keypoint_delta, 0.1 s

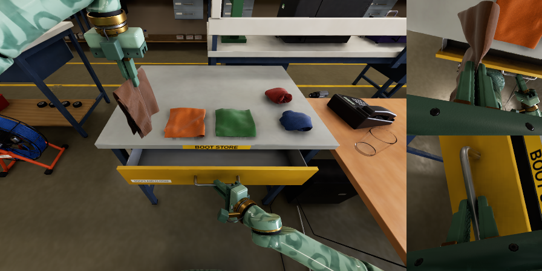R 51 543 236, -53 42 74, 0 -87 50, 12. L -192 221 390, 0 100 3, 100 0 -1, 3. Base. Head 0 49. Camera 1261, 0 75 66, 100 0 0

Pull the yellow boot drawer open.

R501499493500489507500509495 L500500499496499501505499501 B500500500 E500500
